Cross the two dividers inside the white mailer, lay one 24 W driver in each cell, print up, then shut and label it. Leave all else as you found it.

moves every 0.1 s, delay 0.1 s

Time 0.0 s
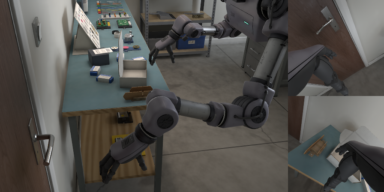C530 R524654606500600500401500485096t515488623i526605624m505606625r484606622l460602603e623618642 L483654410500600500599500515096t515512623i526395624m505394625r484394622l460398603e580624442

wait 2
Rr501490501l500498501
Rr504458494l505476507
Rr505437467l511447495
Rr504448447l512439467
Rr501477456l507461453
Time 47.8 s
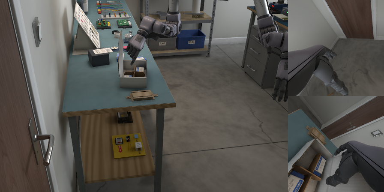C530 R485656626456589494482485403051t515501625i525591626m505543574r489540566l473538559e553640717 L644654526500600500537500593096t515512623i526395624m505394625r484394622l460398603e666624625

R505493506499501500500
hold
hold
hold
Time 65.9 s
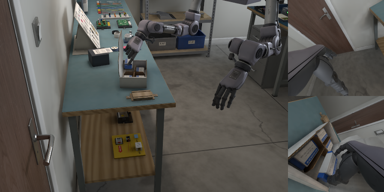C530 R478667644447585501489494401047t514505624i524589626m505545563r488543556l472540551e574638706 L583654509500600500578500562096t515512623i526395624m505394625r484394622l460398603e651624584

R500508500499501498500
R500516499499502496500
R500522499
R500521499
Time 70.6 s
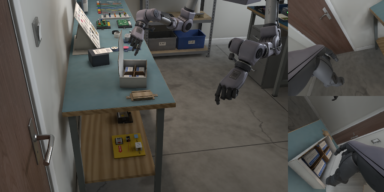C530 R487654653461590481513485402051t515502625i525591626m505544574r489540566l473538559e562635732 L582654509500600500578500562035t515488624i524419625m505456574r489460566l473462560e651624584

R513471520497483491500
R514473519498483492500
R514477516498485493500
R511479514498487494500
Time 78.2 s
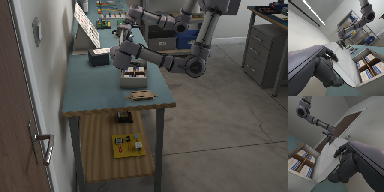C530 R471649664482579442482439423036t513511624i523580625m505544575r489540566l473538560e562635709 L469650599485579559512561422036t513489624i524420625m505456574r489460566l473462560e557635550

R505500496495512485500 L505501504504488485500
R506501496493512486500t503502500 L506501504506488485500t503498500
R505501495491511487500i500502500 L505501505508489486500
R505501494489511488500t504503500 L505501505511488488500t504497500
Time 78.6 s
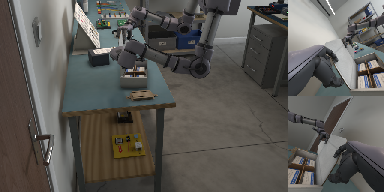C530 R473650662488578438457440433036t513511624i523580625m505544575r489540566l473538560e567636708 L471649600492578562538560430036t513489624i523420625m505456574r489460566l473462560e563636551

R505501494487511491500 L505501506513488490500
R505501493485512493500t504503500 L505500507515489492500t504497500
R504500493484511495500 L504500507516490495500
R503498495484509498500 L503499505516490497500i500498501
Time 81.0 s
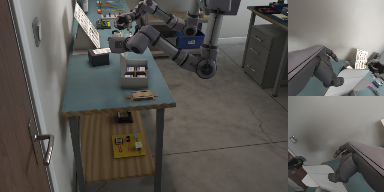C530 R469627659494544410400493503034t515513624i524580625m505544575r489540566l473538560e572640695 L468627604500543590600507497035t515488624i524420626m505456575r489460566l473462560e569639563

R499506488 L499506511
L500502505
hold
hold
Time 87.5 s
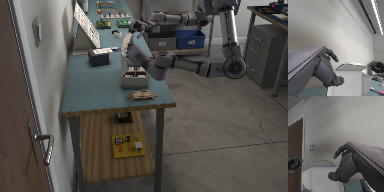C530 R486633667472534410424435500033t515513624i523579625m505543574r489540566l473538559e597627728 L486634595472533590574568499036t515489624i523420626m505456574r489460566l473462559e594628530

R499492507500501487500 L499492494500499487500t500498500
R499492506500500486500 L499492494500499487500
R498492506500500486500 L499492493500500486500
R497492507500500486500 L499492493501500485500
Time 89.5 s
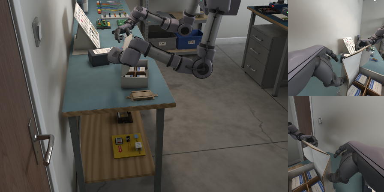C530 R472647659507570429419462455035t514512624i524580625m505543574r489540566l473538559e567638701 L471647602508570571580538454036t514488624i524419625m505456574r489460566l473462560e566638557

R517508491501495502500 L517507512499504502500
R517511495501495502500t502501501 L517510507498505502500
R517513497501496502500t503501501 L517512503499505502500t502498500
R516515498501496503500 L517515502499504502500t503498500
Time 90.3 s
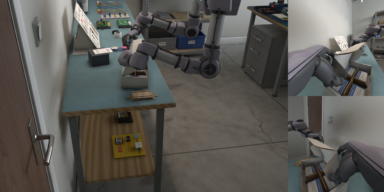C530 R484657655511573433428459444035t516512625i524581625m505543574r489540566l473538559e575639699 L483656607512573567571541443035t515487624i524418625m505456574r489460566l473462560e574639559

R507519498502495502500t499505499i499493500m500500499r500500499l500500499 L507520502498505502500t501500500
R505519499501497503500t498507499i499491499m500500497r500500497l500500498 L506520501499504503500i500502500
R504518500500498503500l500500497 L504518501
R503512500t500507499i499492499m500500497r500500497 L502512500500501502500t500498500
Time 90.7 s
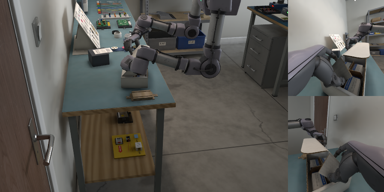C530 R486664655512575435433458438032t515514624i523578625m505543572r489540564l473538558e576639698 L486664607513575565566542437037t516489624i524418625m505456574r489460566l473462560e575640560

Rt502507500m500500497r500500497l500500498 Lt499492500i499507500m500500499r500500499l500500499
Rt502505500i499495500m500500497l500500498 L500501500t500491500m500500497r500500497l500500498
Rt502503500i500496500m500500497r500501498l500501498 Ll500500497
Rt502501500i500498500 Lt501493499i499507499m500500497r500500497
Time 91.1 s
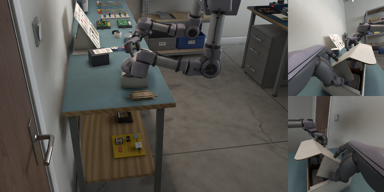C530 R487666655512575435434457438030t514516624i523577625m505543568r489540561l473538555e576639698 L486666607513575565565543437033t515486624i523420626m505456572r489460564l473462558e575640560

Rm500500501r500501500l500501500 Lt501493499i499507499m500500497r500500497l500500498
Rt501500500i500499500m500500502r500500502l500500502 Lt501494499m500500497l500500498
Rm500500503 Lt501497500i500505500m500500497r500499498
Rt501500500i500499500r500499502l500499502 Lt501499500i500503500m500500499l500499499
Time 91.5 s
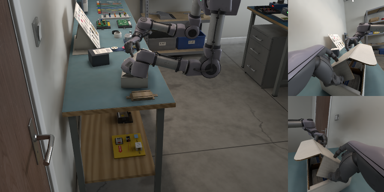C530 R487666655512575435434457438031t515515624i523578626m505543569r489541561l473539555e576639698 L486666607513575565565543437030t515484624i523421625m505456568r489460561l473462555e575640560

Rm500500502r500499502 Lt501500500i500502500r500499500
Rt501500500m500500502l500500501 Lt501500500m500500502r500500501l500499501
Rl500500501 Lt501500500i500502500r500500502
Ri500499500r500500501 Lt501500500i500501500m500500503r500501502l500500502
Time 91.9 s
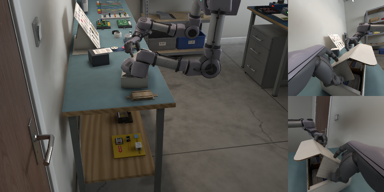C530 R487666655512575435434457438032t515514624i523578626m505543571r489540563l473538557e576639698 L486666607513575565565543437032t515485624i523421626m505456568r488459561l473461555e575640560

Ri500499500m500500501l500500501
R502501501501498495500i500499500 L501500498499503495500i500501500m500500501l500501500
R503500504503495489500t500499500i500501500m500500499r500500499l500500499 L501500495497507488500t500499500i500501500m500500498r500499499l500500499
R504499507503498483500m500500499l500500499 L502499493497504482500t500501500i500501500m500500498
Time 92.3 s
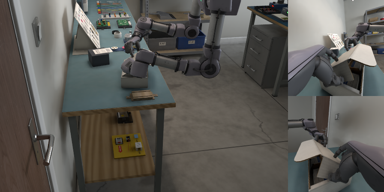C530 R488666655519575437433463435033t515513624i523580626m505543572r489540564l473538558e573639698 L487666606521575563565537434034t515486624i524419626m505456570r489460562l473462556e571639560

R506499508503504479500t500499500 L505498492497498479500i500501500
R511499508502510476500t500498500i500500499 L512499492498491476500t500502500i500499500
R513498508502513473500t500497500i500500499 L513498492498487473500t500503500i500499500
R513496507501517470500t500494500i500503500m500500501r500500501 L513495494499483470500t500506500i500497500m500500501
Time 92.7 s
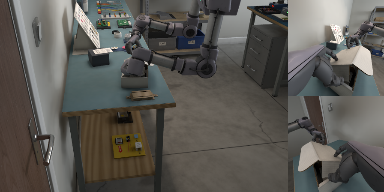C530 R491665658536567435419488443037t515512624i524583625m505543571r489540563l473538557e574639699 L490665603539567563579511440037t515487624i524415626m505456569r488459561l473461556e571639558

R513493505500520467500t500492500i500507501m500500502r500500502l500500501 L512493496500480467500t500509500i500494500m500500503r500501502l500501502
R511492502499521468500t500490500i501510500l500500502 L511492498501479469500t500511500i501491499m500500504r500501503l500501503
R507491499499521471500t500489500i501512500r500500502 L507491500501479471500t500512500i501488499m500500504r500501504
R505492496500522478500t500489500i501514499m500500501 L505492503500477478500t500512500i501486499l500500502
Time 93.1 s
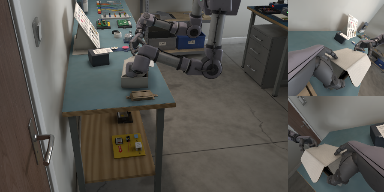C530 R496661659541549423409527468053t514501624i525595625m505543573r489540565l473538559e580639700 L495661602544549575590473465054t515499624i525405625m505456573r489460564l473462558e577639557

R505495493501524486500t500490500i501514498 L505495507499476486500t500510500i501487498
R507498491502524494500 L508498509498476494500i501492498
R507500490503522500500t501498500 L508500510497478500500
R504500493503515502500 L504500507497485502500
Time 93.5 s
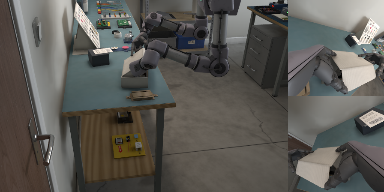C530 R497659656520547414407538499070t515490624i526608624m505543574r489540566l473538559e592640689 L496659606523547585593462496070t515509624i526392624m505456574r489460566l473462559e590640569

Rt500508502i499493502 L502500503498493501500i499505501
R499500499t500511502i499489503m500500497r500500497l500500498 Lt500494502i499508503
R500500500500500500500i499489503 Lt500488503i499512504m500500497r500500498l500500498
Rt500508501i500494502m500500497r500500497l500500498 Lt500501500i500502501m500500501r500500501l500500501
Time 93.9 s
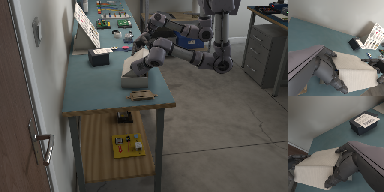C530 R497659655514548413407537505057t515498626i525597627m505543572r489540564l473538557e594640684 L496659606517548586593463502062t515504625i525399626m505456573r489460565l473462559e593639573

Ri500497501m500500497r500500497l500500498 Lr500500501l500500501
Ri500499500m500500497r500500497l500500498 Li500498499l500500501
R501501499500500500500t499500500i501500500m500500497l500500498 Lt500502499
R502504499501500507500t500504500i500496501m500500497r500501498l500500498 L501504500500500507500t500497500i500502500
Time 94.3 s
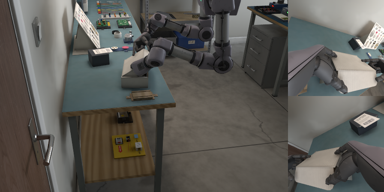C530 R497659655514548413407536506054t515501626i525596627m505543568r489540560l473538555e595640684 L496659606517548586593463502066t515508624i525399626m505456574r489460566l473462560e593639573

R504508499502500516500l500501498 L503508500499500516500t500493500i499506500
R505510500501500519500m500501498 L505510500498500519500t500490500i499509500
R502509500501500517500t499504500i500497500r500501499 L502508500499500517500t500489500i499510500
R498506500500501514500t499504500 L497505500500500514500t500489500i499510500
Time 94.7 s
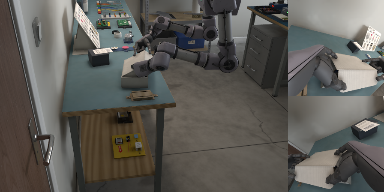C530 R498663655503552415401515506050t517503626i525593628m505544566r488541559l473539553e602638685 L497663607506552585599486502051t515498624i525408626m505456575r489460566l473462559e600638573

R496505499500501512500 L496504500500500512500t500499500i499511500
R497505500500500511500t499506500i500497500 L497504500500499510500t500497500i500501500
R496504500500500510500t499507500i500495500r500500499l500500499 L497504500501499509500t500492500i500502500m500500498r500500499l500500499
R495503500500501509500t499509500i500494500m500500499l500501499 L496503500501500508500t501485500i500506500m500500497r500500497l500500497
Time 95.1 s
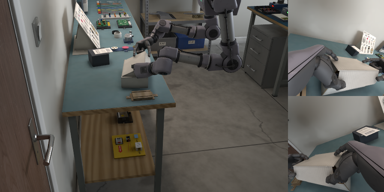C530 R497665655495552415400500506047t517505625i524589628m505544566r488542558l473539553e605637686 L496664607498552586600500502046t515496624i524415626m505456574r489460566l473462559e603637571

Rt499510500i500494500m500500498r500501498l500501499 L497501500500500505500t500484500i499511500m500500497
Rt499510500i500494500l500501499 Lt500487500m500500497r500500497
Rt499509499i500495499 Lt500484498i499512498m500500497r500500497l500500498
Rt499508499i500496499m500501499l500500499 Lt501484498i499512498m500500497l500500498
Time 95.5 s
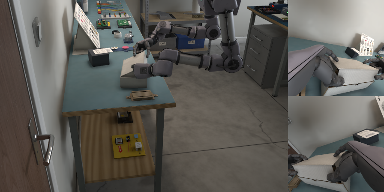C530 R496665655492552415400496507037t517512625i524583627m505544564r488543556l472540552e605637686 L495665607495551586600505502033t515487625i523421626m505456570r489460562l473462556e603637570

R500500500t499509499i500495499 Lt501484498i499513498m500500497r500500497l500500498
Rt500511498i500491498r500500499 Lt501488498i499511498m500500497r500500497l500500498
Rt500513498i499489498 Lt501492499i499508499m500500497l500499498
Rt500515497i499486497 Lt501495499i500505499m500500497r500499498l500499498
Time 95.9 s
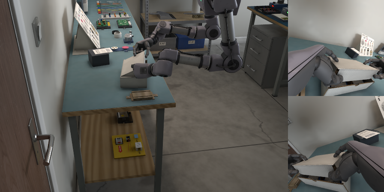C530 R496665655492551415400495507029t516518624i523580626m505545563r488543556l472540551e605637686 L495664607495551586600505503027t514481624i523423625m505456566r489460559l473462554e603637570

R499500501500500501500t500511498i499490498 L500501500500500501500t501498500i500503500
R498501501499500503500t500507499i499493499 L499502500500500503500t501500500i500502500m500500501r500499500l500499500
Rt501505500i500496500r500500501 Lt501499500i500503500m500500503r500500502l500500502
R499501502500500501500t500503500i500499500m500499502r500499502l500500501 L499501500t500499500i500502500m500500504r500500503l500500503
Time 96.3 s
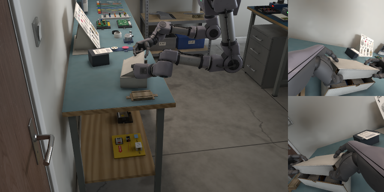C530 R495665655490550414401492507027t515519624i523577625m505545563r488543556l472540551e605637687 L494665607494551586600508502027t515481624i523423626m505456566r488459558l473461553e603637570

R499500501t500503500m500499503r500499503l500499502 Lt499500500m500500504r500500504l500501503
R499500501t499503499i500501500m500499505r500499504l500499503 Li500501500
Rt499503499m500499504r500499504l500499503 Lm500500503r500501503l500501502
Ri500501500m500499504r500499504l500499503
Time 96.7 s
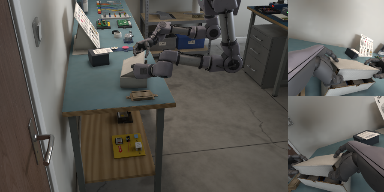C530 R495665655490551414401492507029t515517624i523578625m505544568r488541560l473539554e605637687 L494665606494551586600508502028t515483624i523423626m505456570r489459562l473462556e603637570

Rt499503500i500501500m500500503l500499503 Ll500500502
Rm500500503r500500502 Lm500500501r500500501
Rt500503500r500500502l500500502 Lt500499500
R499501500500500502500m500500502 L499501501501500501500m500500501r500500501
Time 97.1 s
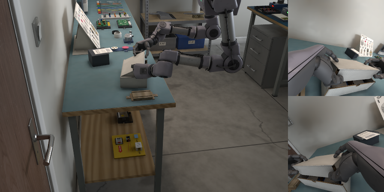C530 R495665655490551414401492507031t515516625i523579625m505543571r489541563l473538557e605637687 L494665607494551586600508502029t515484624i523423626m505456572r489460564l473462558e603637570

R500502500500500503500l500500501 L500503501501500503500
R501504500500500504500 L501504500500500504500
R500504501500500505500r500500501 L501504500500500504500
R500504501500500505500 L501504500500499504500i500501500
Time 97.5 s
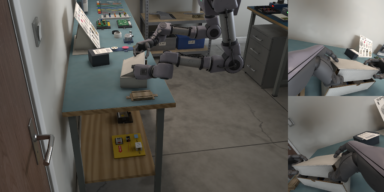C530 R496666655487550414401487507031t516515625i523579625m505544572r489541564l473538558e606637688 L495666607492550586599513502030t515484624i523423626m505456572r489460564l473462558e604637569

R500504500500500504500 L501504500500499504500
R500503500 L500503501500500503500
R500501500500500501500m500500501l500500501 Li500501500
R499500500
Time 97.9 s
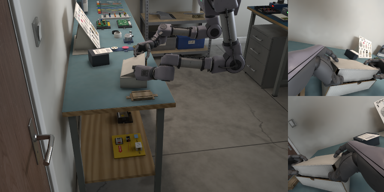C530 R496667655486550414402484507031t516515625i523580625m505544573r489541565l473538558e607637689 L495667607489550586599517503031t515485624i523422626m505456572r489460564l473462558e604637568

L499500500
L500500500
R502499501501496498500 L503500500499503497500
R505499502501493494500 L508500500498506493500
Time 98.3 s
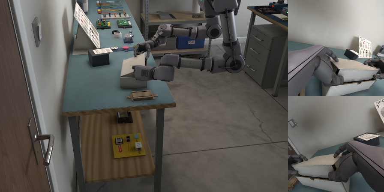C530 R497667655487550414401484505031t516515625i523580625m505544573r489541565l473538559e607637690 L496667607491550586599515501031t515485624i523421626m505456572r489460564l473462558e604637567

R509500502502492490500 L513500499498506489500
R514501502502493486500 L516502500499504486500t500501500i500503500
R516504501502496483500t500497500 L516505500499502483500t500503500i500503499m500500502r500500502l500500501
R512507501501498482500t500495500m500500501r500499501 L512508500499501482500
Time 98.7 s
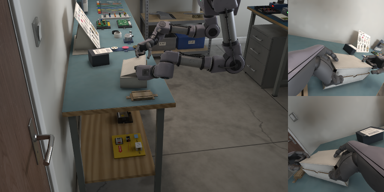C530 R502668656504552415400502496029t515518624i523580625m505544573r489541565l473538559e605637692 L501668606506552585600497495032t515484624i524419626m505456573r489460565l473462558e605636567

R506508500501500483500 L506508500499501484500t500502500r500500501
R503509500501500485500t500498500 L503509500500501486500i500503500
R502508499500500489500 L502507500500500489500i500503500
R501506500500499493500i500498500 L502506500500500492500
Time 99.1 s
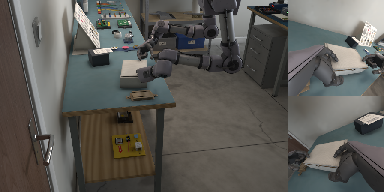C530 R504671655515550415403523496033t515514624i523580625m505544574r489540566l473538559e602638690 L504671606516551585597477495032t515486624i523421625m505456574r489460566l473462559e602637569

R501503500500499496500 L500503501500500496500
Li500500501
R501496500i500499501 L500495500i500499501
R501490500 L501489500i500498501
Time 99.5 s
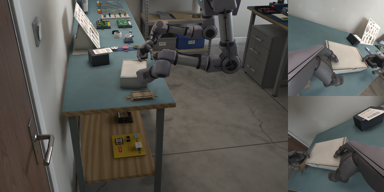C530 R504671656518550415404526496032t515514624i523578626m505544574r489540566l473538559e601638690 L504671606518550585596474495032t515486624i523422626m505456574r489460566l473462559e601638569

R500481503 L501482497
R499476507i500501500 L500477493
R500477510i500501499 L500477490
R500483509 L500482491
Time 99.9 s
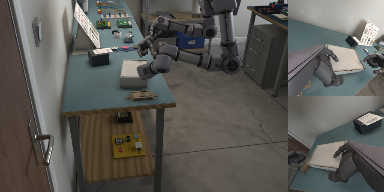C530 R504663658518550415404526496032t515514624i523579626m505544574r489540566l473538559e601638694 L504663604518550585596474495032t515486624i523421626m505456574r489460566l473462559e601637565

R500490506 L500490494
hold
hold
hold
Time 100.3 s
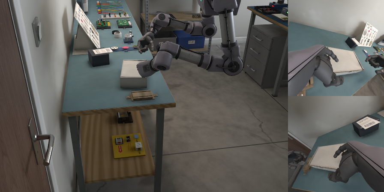C530 R504660659518550415404526495033t515514624i523579625m505544574r489540566l473538559e601637698 L504660602518550585596474495032t515486624i523421626m505456574r489460566l473462559e601637562

Rt500499500i500501500
Rt500495501i501506502m500500510
Rt500487501i502516501m500507529
Rt500480500i502519500m500535547
Rt501483499i502517498m500555539
Rt500486498m500549521
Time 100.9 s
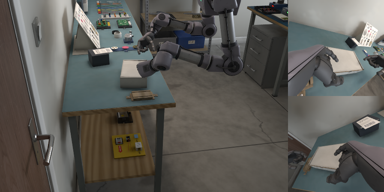C530 R504660659518550415404526495066t515498625i525597626m505561615r489540566l473538559e601637698 L504660602518550585596474495032t515486624i523421626m505456574r489460566l473462559e601637562

Rt500493498i501506499m500528504
Rm500515500
hold
Ri500501500
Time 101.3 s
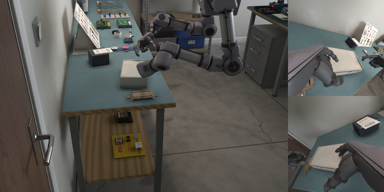C530 R504660659518550415404526495096t515488623i526604625m505603626r489540566l473538559e601637698 L504660602518550585596474495032t515486624i523421626m505456574r489460566l473462559e601637562

hold
hold
R491501506504500506500t500508502i500496501m500497500
R482503513508499512500t500511502i499492501m500493500
